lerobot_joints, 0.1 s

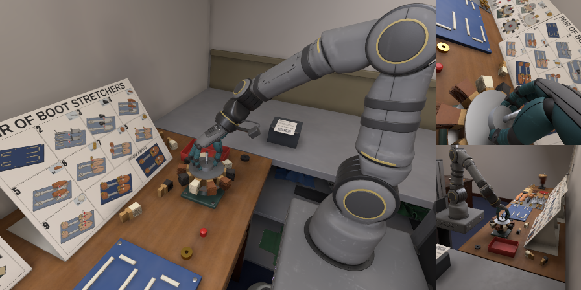R joints 7 1 -15 127 49 45 -96, 415 -40 104, 0 0 -100, 77 64 0, 31, tips 13 17 104, 20 60 105, 5 61 105. Torso joints 472. Base. Camera 209 430 486, 30 -80 -53, -92 -38 6
{"j1.pos": 7.4, "j2.pos": 0.7, "j3.pos": -15.2, "j4.pos": 126.8, "j5.pos": 49.0, "j6.pos": 44.7, "j7.pos": -95.7, "grip.pos": 39, "thumb_x.pos": 13.0, "thumb_y.pos": 16.5, "thumb_z.pos": 104.4, "index_x.pos": 20.1, "index_y.pos": 60.0, "index_z.pos": 105.2, "middle_x.pos": 5.1, "middle_y.pos": 61.0, "middle_z.pos": 105.0, "t1.pos": 472.2, "forward.pos": 0.0, "left.pos": 0.0, "turn_left.pos": 0.0}

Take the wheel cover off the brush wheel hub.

{"j1.pos": 7.4, "j2.pos": 0.8, "j3.pos": -15.2, "j4.pos": 126.8, "j5.pos": 49.1, "j6.pos": 44.7, "j7.pos": -95.8, "grip.pos": 20, "thumb_x.pos": 14.0, "thumb_y.pos": 36.5, "thumb_z.pos": 99.4, "index_x.pos": 19.1, "index_y.pos": 50.0, "index_z.pos": 103.2, "middle_x.pos": 5.1, "middle_y.pos": 51.0, "middle_z.pos": 102.0, "t1.pos": 472.2, "forward.pos": -0.1, "left.pos": 0.0, "turn_left.pos": 0.0}
